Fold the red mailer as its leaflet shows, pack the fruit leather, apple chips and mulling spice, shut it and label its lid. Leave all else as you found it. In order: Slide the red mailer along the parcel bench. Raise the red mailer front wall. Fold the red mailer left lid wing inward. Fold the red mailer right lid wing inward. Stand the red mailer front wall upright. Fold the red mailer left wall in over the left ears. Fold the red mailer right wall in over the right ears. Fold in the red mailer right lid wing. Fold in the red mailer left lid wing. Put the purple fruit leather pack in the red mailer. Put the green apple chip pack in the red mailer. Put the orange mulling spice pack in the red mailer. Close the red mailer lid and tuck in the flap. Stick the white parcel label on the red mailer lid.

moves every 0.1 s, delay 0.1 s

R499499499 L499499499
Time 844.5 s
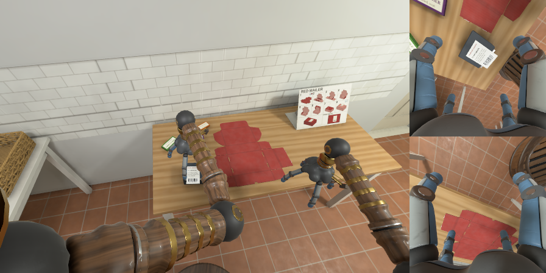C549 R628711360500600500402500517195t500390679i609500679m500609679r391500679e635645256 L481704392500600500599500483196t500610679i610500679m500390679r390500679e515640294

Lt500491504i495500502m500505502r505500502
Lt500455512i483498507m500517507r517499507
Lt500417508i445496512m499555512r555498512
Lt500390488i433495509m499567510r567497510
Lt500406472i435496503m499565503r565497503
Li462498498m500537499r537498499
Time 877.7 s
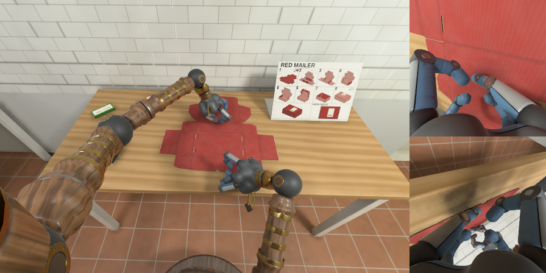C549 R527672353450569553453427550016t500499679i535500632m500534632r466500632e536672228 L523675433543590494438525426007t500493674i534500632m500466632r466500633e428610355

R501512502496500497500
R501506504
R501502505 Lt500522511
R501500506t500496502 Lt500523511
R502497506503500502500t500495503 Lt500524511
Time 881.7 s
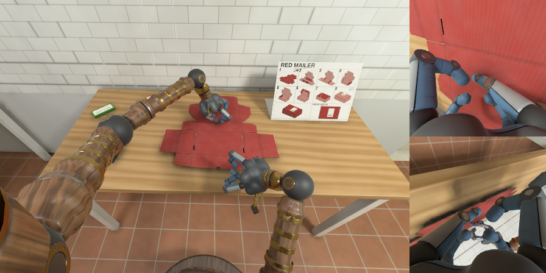C549 R531666350450568554454426550015t500500679i535500632m500534632r466500632e540673228 L523675433543590494438525426008t500493675i534500632m500466632r466500633e428611356

R496518506 Lt500525511
R497511503 Lt500526511
Lt500525512
Lt500523511
R501499500 Lt500522511
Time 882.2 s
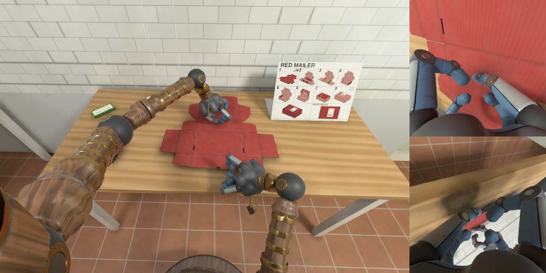C549 R529674352450568554454427550015t500500679i535500632m500534632r466500632e538673226 L524675433544590494438525426010t500495675i534500632m500466632r466500633e428610356

R500500501 Lt500524511
R499504503500500499500 Lt500522511
R498507505 Lt500521511
R498507506 Lt500520511
R498505506
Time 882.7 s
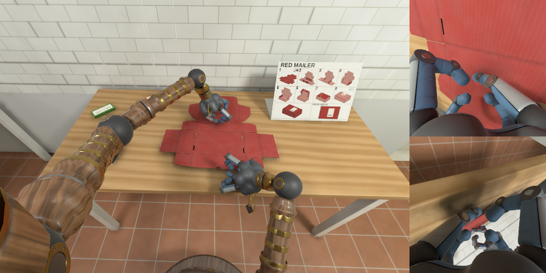C549 R528676354450568553453427550015t500500679i535500632m500534632r466500632e539673226 L524675433543590494438525426010t500495675i534500632m500466632r466500633e429610356

R500502507 Lt500523511
R501500508t500500501
R501497505t500499501
R500493501t500498501e503501506 Lt500525512
R500491499
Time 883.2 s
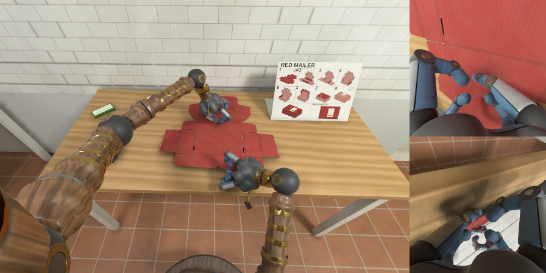C549 R528675358450568553453427550014t500500679i535500632m500534632r466500632e542674229 L523675433543590494438525426010t500495675i534500632m500466632r466500633e428610356

R500491498 Lt500525512
R500493495499500500500t500501500 Lt500526512
R500498492498500499500t500501500 Lt500527512
R500507494497500497500
R500515499496500496500 Lt500528512
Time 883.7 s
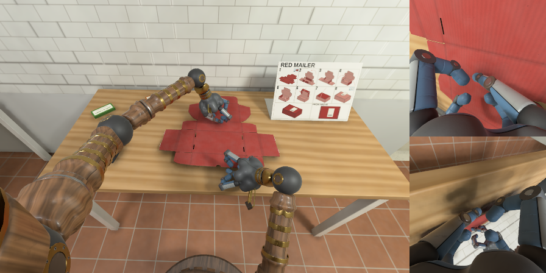C549 R528673355452570552452429551015t500500679i535500632m500534632r466500632e543674230 L523675434544590494438526426010t500495676i534500632m500466632r466500633e428610356

R500511502 Lt500529512
R501504504 Lt500530512
R501501506
R501500507 Lt500526512
R502496505503500503500t500497501 Lt500527513
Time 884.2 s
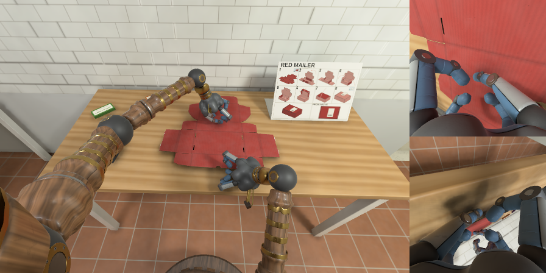C549 R528676357454573550450432553012t500503678i535500632m500534632r466500632e545674231 L524675434544590494438526426012t500497675i534500632m500466632r466500633e428610356

R502490503506500505500
R501482502506500505500t500498501 Lt500525513
R500476502504500504500 Lt500523512
R500470505503500503500t500501500
R501463508503500503500 Lt500526511
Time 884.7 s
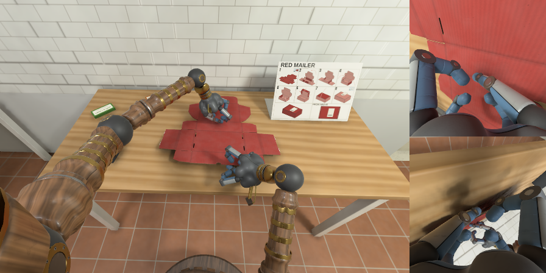C549 R528667359449566556455424548017t500498680i535500632m500534632r466500632e546674232 L524674434544590494438526426010t500495676i534500632m500466632r466500633e428610356

R502458512503500503500 Lt500527512
R502456517504499503500t500501499 Lt500528512
R503457522504499504500
R503459525504500504500 Lt500529512
R503463528504500504500t500503498 Lt500527512
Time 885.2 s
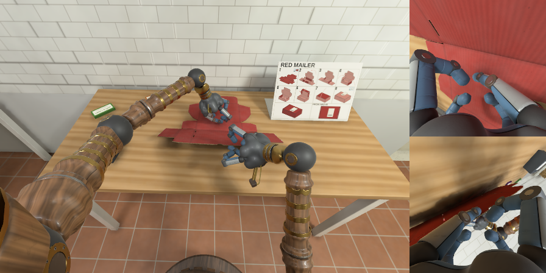C549 R529644369446560559459420543016t500498679i535500632m500534632r466500632e570674250 L523674434544590494438526426011t500496675i534500632m500466632r466500633e428610356

R503468529504500504500 Lt500524512
R503478522504500504500
R502488512 Lt500522512
R501500499501500501500t500502499 Lt500527512
R500511487499500499500 Lt500527512
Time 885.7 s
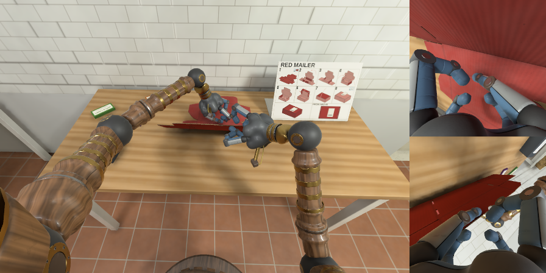C549 R530632380443554562463416540015t500500679i535500632m500534632r466500632e587668266 L523674433544590494438526426009t500494676i534500632m500466632r466500633e428610355

R499521478498500498500 Lt500526511
R498527474498500497500 Lt500528512
R497535473497500497500 Lt500528512
R497540473496500496500 Lt500529513
R497542475495500496500 Lt500528513
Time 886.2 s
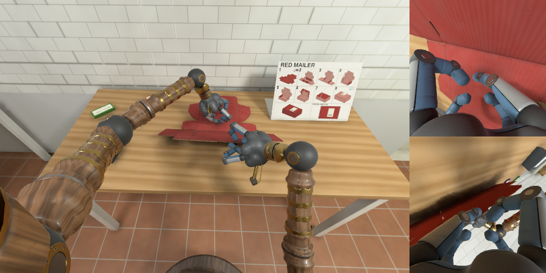C549 R529644369445558560460418542015t500500678i535500632m500534632r466500632e571674250 L523675433544590494438525426011t500496675i534500632m500466632r466500633e428610355

R498540478495500496500 Lt500527513
R498529477t500501500 Lt500526512
R498515477498500498500 Lt500524512
R499506485t500499501 Lt500524511
Lt500522511
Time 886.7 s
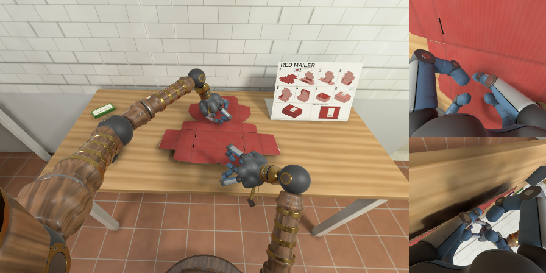C549 R528662355448564556456423547014t500501678i535500632m500534632r466500632e546674232 L524675434544590494438526426011t500496676i534500632m500466632r466500633e428610356

Lt500523511
hold
R500499500 L501509497t500525511
R497491504 L501504497
R493483509499500500500 L501497497t500524511
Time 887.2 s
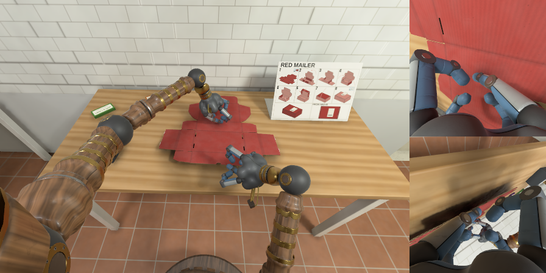C549 R527662355448565556456424547015t500500679i535500632m500534632r466500632e546674231 L524674434543590494438525426011t500496676i534500632m500466632r466500633e428610356

R493484514498500499500 L500488496t500520510
R494490518498500499500 L499480497t500515507
R497499527497505498500 L492477501504503499500
R499505536494510496500 L483478505508506496500t500491497
R500509539493512494500 L469481510514510493500t500488495e465504490
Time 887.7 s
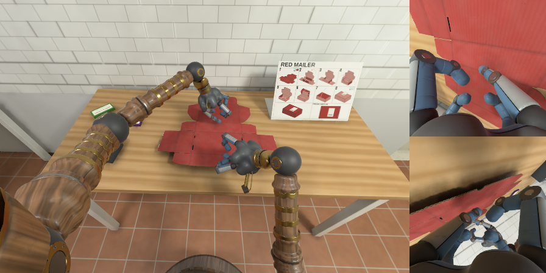C549 R524657366453570554456428554015t500500679i535500632m500534632r466500632e564675246 L521666433544590496436528429032t500517686i534500632m500466632r466500633e425608355

R502511538493514493500 L454482517521514490500t500486494e453510482
R502508527495511495500e525487536 L443483521524517489500t500490495e453515476
L439486523524518489500e461517475
R502507504500501500500 L441490524521515490500e471514479
R502519509500500500500 L445492524517511493500e481506487
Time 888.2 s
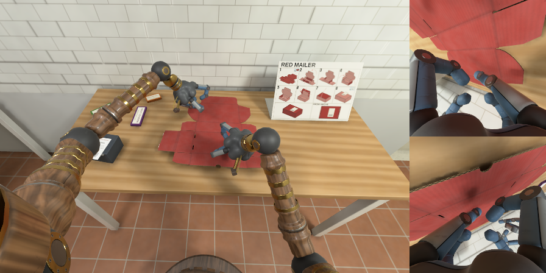C549 R526662380469578554460438567015t500500679i535500632m500534632r466500632e582669266 L494657445561578515429562468015t500500679i534500632m500466632r466500633e402614345

R502527512499500500500 L451500527512507496500e493498497
R502523506 L458513534
R502517500502502501500 L468520534502499500500
R502512498507504503500e481510471 L482520526
R500509496510506504500 L490518519
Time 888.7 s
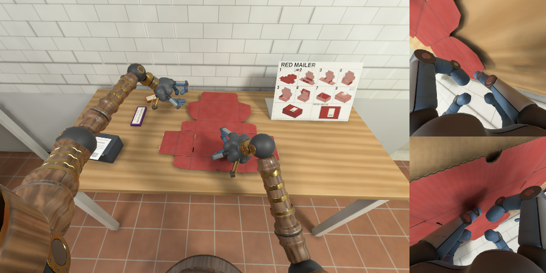C549 R526673384469577555462437568015t500500679i535500632m500534632r466500632e578671261 L471662462567571520431570483015t500500679i534500632m500466632r466500633e400613344

R500507496511507505500 L493517516501498501500
R500506497 L499520510502497497500e522508505
R501505498t500498500 L506522502504497491500e516521496
R501505500t500498501 L513521497504498489500
R500504500t500496502 L514514497504498489500
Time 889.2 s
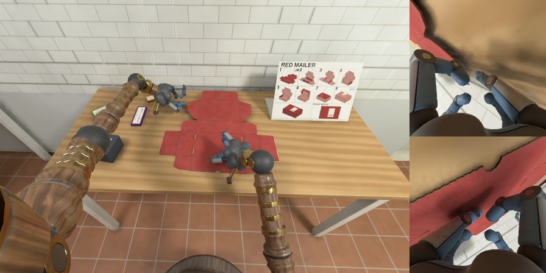C549 R526676383469569566470427562011t500504676i535500632m500534632r466500632e564675246 L470673468573564524438577484015t500500679i534500632m500466632r466500633e410615348

Rt500494503 L510507497503499493500
Rt500492504
Rt500491505 Lt500502501
Rt500492505 Lt500502501
Rt500491505 L502500498t500503501
Rt500489506 L510499495500500499500t500503502
Rt500488507 L517499492
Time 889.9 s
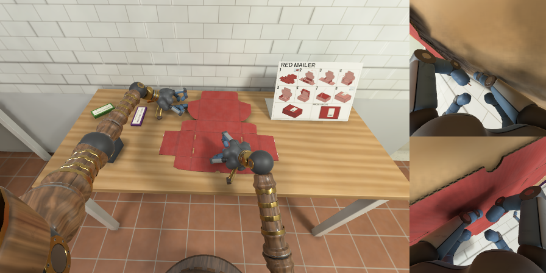C549 R526677384469568566470427562010t500505676i535500632m500534632r466500632e563675245 L473676468578557527445582486013t500498678i534500632m500466632r466500633e412621345

L519500491499501499500t500503502
Rt500486507 L517496491499502498500t500503501
R501503499t500488506 L510480490501503493500t500503501
L503465488503504487500t500501500
Rt500485507 L499460484504504483500t500499499
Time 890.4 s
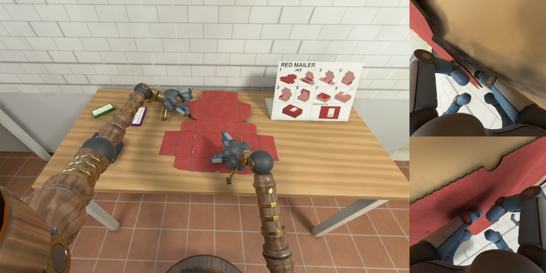C549 R526676384469568566471427562010t500505676i535500632m500534632r466500632e563675245 L481672464581553525449585487017t500502680i534500632m500466632r466500633e412625342

L498464480504505482500t500497499
Rt500485507 L499471479503507482500e499507494
Rt500483508 L499477479503509484500t500497499
L499479478502511489500
L499479476500512494500
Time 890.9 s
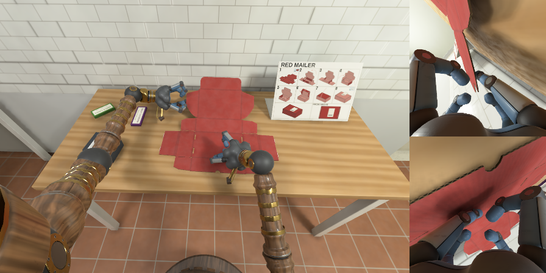C549 R526676384469568566471427562011t500503676i535500632m500534632r466500632e563675245 L481654454595524518476597497016t500501679i534500632m500466632r466500633e409631337

Rt500485508 L499480472499513497500t500498499
Rt500485508 L499482468498515498500
Rt500484508 L499484464495516500500
Rt500482509 L500488462493517502500e495488506
Rt500481509 L501493459494515505500
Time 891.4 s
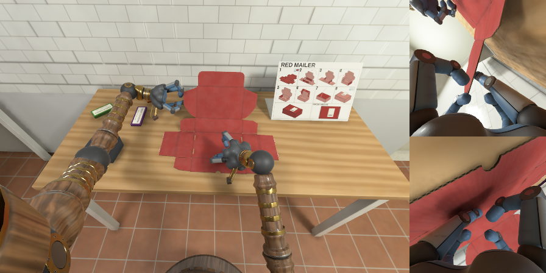C549 R526676384469568566471427562012t500503677i535500632m500534632r466500632e563675245 L480644437598518493482598498013t500499678i534500632m500466632r466500633e407629338

Rt500480509 L501498458496513507500t500501500
Rt500480509 L504506459499513506500
Rt500479510 L505510467501512505500t500503501
Rt500481509 L502502494500503501500t500504502
Rt500479509 L498491523499493497500t500504502
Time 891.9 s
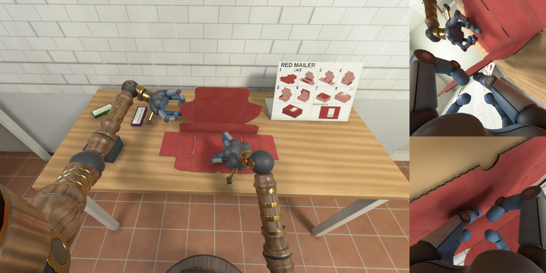C549 R527676384469568566471427561013t500502678i535500632m500534632r466500632e563675246 L480645416591527469471596499012t500497677i534500632m500465632r466500633e404632334

L498493542501487493500e507487515
Rt500478510 L500499551504484492500t500501501e511487516
Rt500479510 L502508550506482494500e511494510
L503512543507482498500t500499500e509502503
Rt500478510 L502509525505488500500e505505499
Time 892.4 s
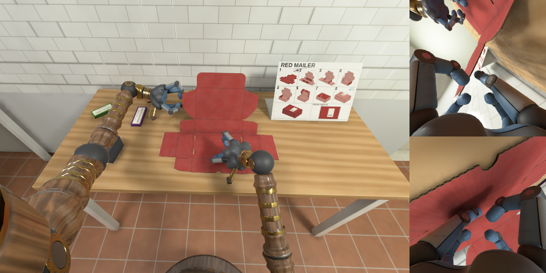C549 R527676384469568566471427561014t500501678i535500632m500534632r466500632e563675245 L480644435597518487481598497017t500501679i534500632m500466632r466500633e408627340

Rt500477510 L500503509502494500500
Rt500476510
Rt500479509 Lm500500501
Rt500475510
hold
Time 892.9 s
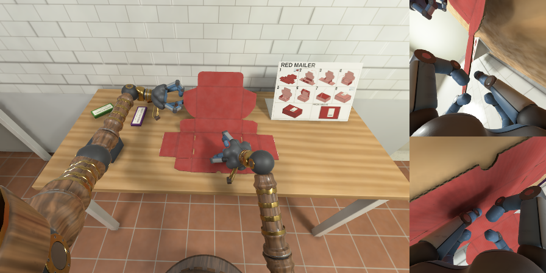C549 R527676384469568566471427561013t500501678i535500632m500534632r466500632e563675245 L480647445598517502483598499016t500501679i534500632m500466632r466500633e409628339

hold
R500505500e499500502 L501500501t500499499
R500500499501500501500 L502505508500496501500m500500499
R500494499504500502500 L502509514500493501500
R500486498504500502500 L502506509500495500500
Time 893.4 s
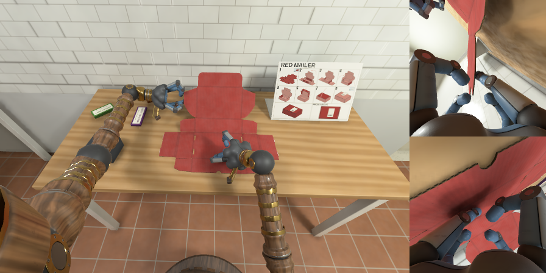C549 R527675384469567567471426561016t500498679i535500632m500534632r466500632e563675245 L480648447598518505482598499015t500500679i534500632m500465633r466500633e409628339

R499481496503501502500
R491487488503501501500t500490503 L501498499
R479498478503501501500t500507498
R467504467502502501500t500515494
R460507461502502501500t500516494
